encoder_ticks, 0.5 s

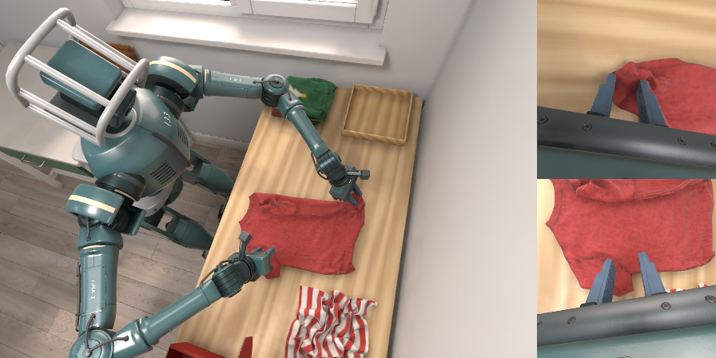R joints 95 64 -105 115 -73 49 -64, 435 -165 137, 14 56 -82, 93 20 30, 32. L joints 72 21 -85 65 -125 57 41, 659 110 30, 49 -8 -87, -19 -98 -1, 29. Torso joints 358. Base. Camera 627 -311 1045, -25 37 -89, 94 29 -14
3130,2773,855,3355,1213,2600,1314,32,2863,2285,1077,2787,628,2701,2513,29,358,0,0,2048

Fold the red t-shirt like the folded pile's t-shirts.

3130,2773,855,3355,1213,2600,1315,32,2857,2282,1076,2778,625,2693,2511,29,358,0,0,2048
